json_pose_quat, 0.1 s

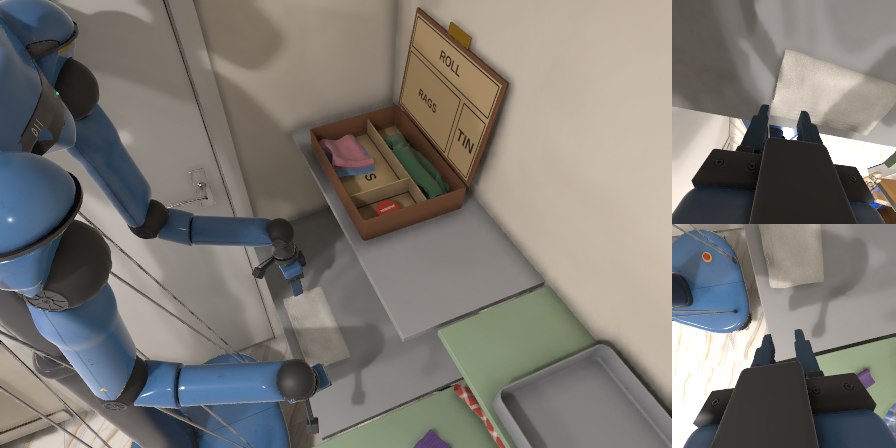R 354 -231 119, 18 27 -94, 98 0 19, 31. L 400 87 79, 2 -7 -100, 10 -99 7, 42. Base. Camera 303 -669 1196, 20 63 -75, 93 -36 -5
{"right": {"position": [0.354, -0.231, 0.119], "rotation": [0.030, -0.687, -0.707, -0.164], "gripper": 0.031}, "left": {"position": [0.400, 0.087, 0.079], "rotation": [0.034, 0.998, 0.048, 0.011], "gripper": 0.042}, "base": [0.000, 0.000, 0.000]}

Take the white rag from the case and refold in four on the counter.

{"right": {"position": [0.354, -0.235, 0.121], "rotation": [0.033, -0.688, -0.707, -0.161]}, "left": {"position": [0.405, 0.086, 0.078], "rotation": [0.025, 1.000, 0.009, 0.001]}}
